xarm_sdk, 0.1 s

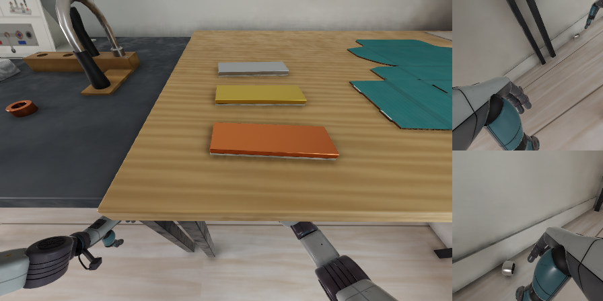R 918 -212 124, 44 32 -84, 59 -81 0, 37, tips 22 18 153, 21 97 155, 9 54 92. L 490 418 257, 1 0 -100, -100 8 -1, 60, tips 21 -17 153, 34 -98 154, 9 -98 155. Base. Head 0 50. Camera 342 0 945, 64 0 -77, 0 -100 0
right.set_servo_cartesian([917.6, -211.5, 123.8, 179.9, -33.1, 36.0])
right.set_gripper_position(263)
right.move_thumb(21.6, 18.3, 153.4)
right.move_index(21.3, 97.0, 154.5)
right.move_middle(8.6, 54.1, 92.2)
left.set_servo_cartesian([489.7, 417.9, 257.4, -179.7, 0.3, -94.4])
left.set_gripper_position(432)
left.move_thumb(21.3, -17.5, 152.9)
left.move_index(33.7, -98.2, 154.5)
left.move_middle(9.3, -98.3, 154.6)
base.move(0.0, 0.0, 0.0)
head.move(0.1, 49.9)

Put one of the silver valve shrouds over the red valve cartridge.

right.set_servo_cartesian([951.2, -217.7, 107.5, 180.0, -31.3, 36.5])
right.set_gripper_position(256)
right.move_thumb(21.6, 17.3, 153.3)
right.move_index(21.4, 98.0, 154.5)
right.move_middle(8.6, 54.1, 93.2)
left.set_servo_cartesian([489.8, 417.9, 257.4, -179.7, 0.3, -94.5])
left.set_gripper_position(434)
left.move_thumb(21.5, -17.3, 152.9)
left.move_index(33.7, -98.5, 154.5)
left.move_middle(9.2, -98.5, 154.7)
base.move(-0.2, 0.0, 0.0)
